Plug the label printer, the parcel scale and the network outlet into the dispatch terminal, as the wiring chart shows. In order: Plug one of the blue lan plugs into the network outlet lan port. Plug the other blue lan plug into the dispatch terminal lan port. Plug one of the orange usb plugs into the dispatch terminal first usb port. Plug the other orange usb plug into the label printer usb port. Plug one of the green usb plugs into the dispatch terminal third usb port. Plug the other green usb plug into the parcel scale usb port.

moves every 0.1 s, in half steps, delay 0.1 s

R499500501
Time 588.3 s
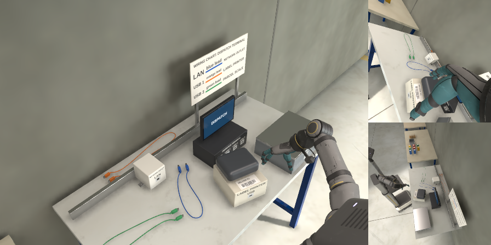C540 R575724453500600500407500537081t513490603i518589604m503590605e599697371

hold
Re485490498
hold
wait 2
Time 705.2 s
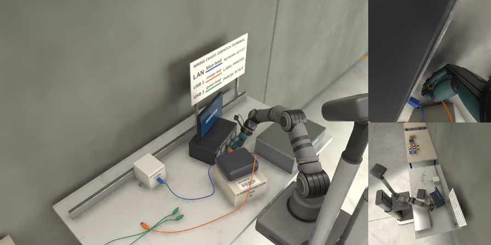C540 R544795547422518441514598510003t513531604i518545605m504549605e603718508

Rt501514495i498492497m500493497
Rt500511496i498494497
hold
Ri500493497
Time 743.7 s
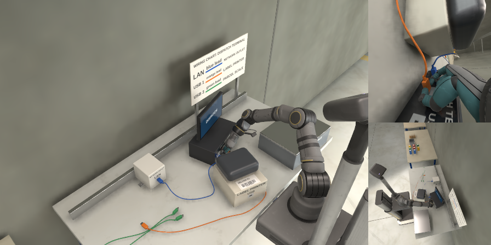C540 R539796546456588519453495412006t519526591i515551591m505538553e611717509

R481502509
R481500509500496500500
hold
R487500507
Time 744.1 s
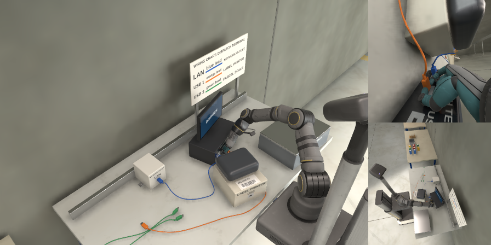C540 R538796547456588518455496411006t519526590i515551591m505538553e610718510

hold
hold
hold
R491500502500502500500
R496500501500504500500
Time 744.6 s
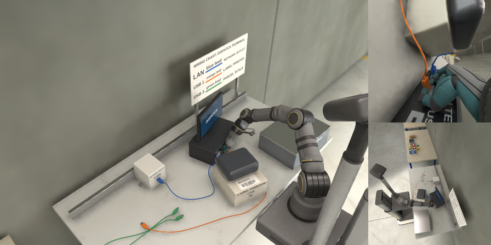C540 R537796547456588518456496410006t519526591i515550591m505538552e610718510

R497500500500506500500
R499500499
R499500499497504500500
hold
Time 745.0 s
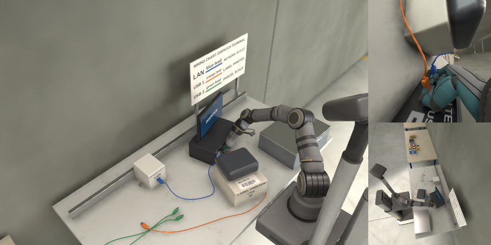C540 R538796547456588519454496411006t519526591i515550591m505538552e611717509

hold
R497500500
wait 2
Rt499518491i503484490
Rt499506497i501494497
Rt500499500i499500500
Rt500499500i499501500
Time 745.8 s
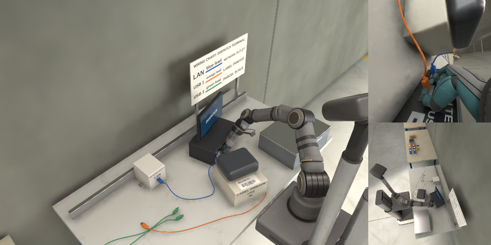C540 R538796547456588518453495412006t518525591i515550591m505538553e611717509

Rt500498500i500503500
Rt500497500i500503500
Rt499495500i499505500m500500502
Rt497497500
Rt497500500m500500506
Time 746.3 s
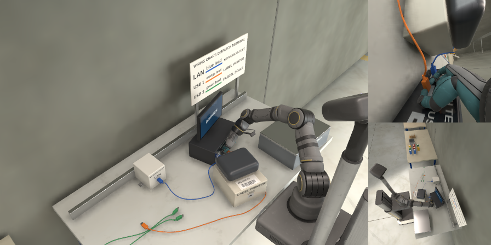C540 R538796547456588518453495412013t518521591i514555591m505537553e611717509

Ri500501500m500499506
Rt498501499m500500510
Rm500501509
Rt499501500m500502508
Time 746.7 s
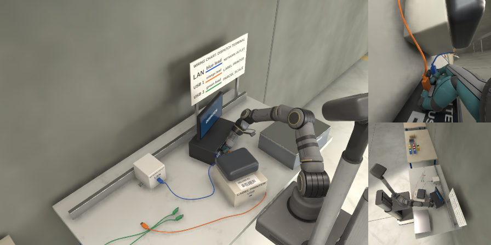C540 R538796547456588518453495412012t515521590i514557591m505536561e611717509

R499500499501500499500t499501500m500502506
R500500497
R505502493504500496500
R508502490504500496500m499502502
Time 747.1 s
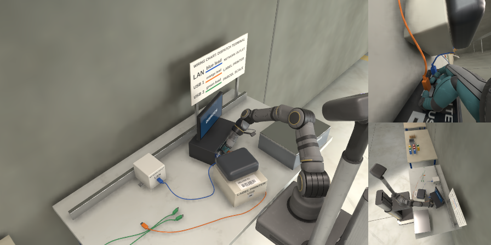C540 R538796547456588519453495412012t515522590i514557591m505537566e611717509

R512500489507500496500
R515500489507500496500m500500497
hold
R507500496m500499497
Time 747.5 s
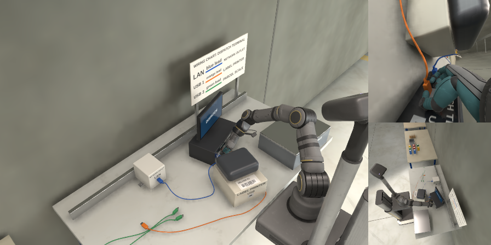C540 R540796545458588522453500412013t514522590i514557591m505538566e612714507

hold
Rm500499498
hold
hold
R507500496
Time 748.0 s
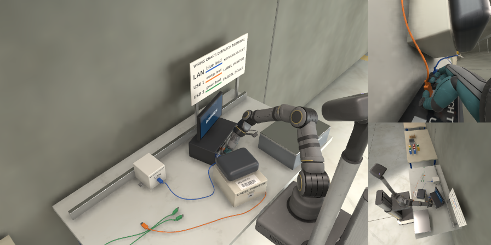C540 R540797545459588523453500412012t514522590i514557591m505537563e612714507

R515500492m500500499
R519498491
R517498492
hold
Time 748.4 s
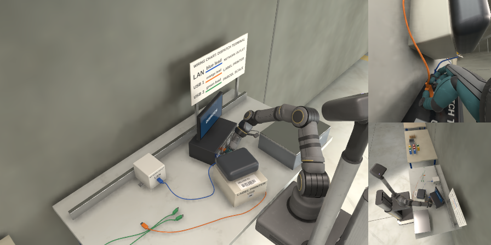C540 R543796544459588523453501412012t514522590i514557591m505537562e614712506

R506500497
hold
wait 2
Rt500505500i500495500
hold
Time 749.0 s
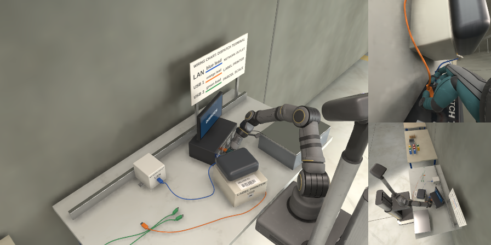C540 R543796543459588523453500412012t514522590i514557591m505537562e614712506

Ri500495500
Ri501495500
Rt500496500i501495500
Rt500496500i501495500
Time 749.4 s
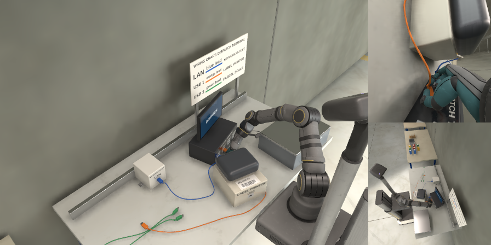C540 R543796543459588523453500412004t514527590i515551592m505537562e614712506

Ri500495500
Ri500495500
Ri500495499
Rt501506498i501495497m500500499
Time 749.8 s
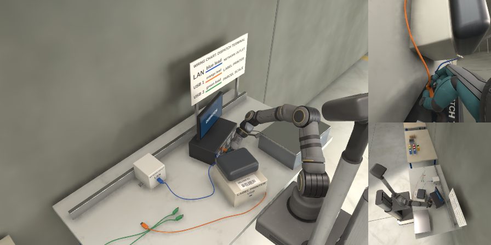C540 R543796543459588523453500412005t514523590i516545592m505537562e614712506

Rt502514494i503489492m500500497
Rt503522488i505483485
Rt503524485i505479482m500500497
Rt504525484i506478481m500500497
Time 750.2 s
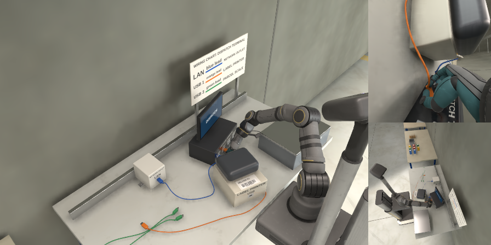C540 R543796543459588523453501412003t515525591i516545592m505537559e614712506

Rt504526483
Ri506477479m500500497
Rt503526482i506476479
hold
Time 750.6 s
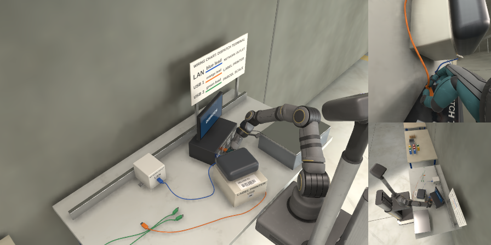C540 R544796543459588523453501412003t515526592i516545593m505537556e615712506

Rt503527481i506476478m500500498
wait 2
R496500501t504528480i506476477m500501498
R493500504500496500500
R487500507500494500500
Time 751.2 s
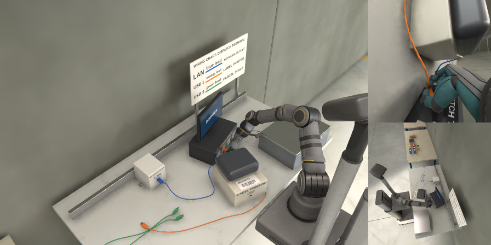C540 R544796543459588523453501412003t515526592i516545593m505538553e614712506

R484500509500492500500
R480500510
R480500510500494500500
R481502512
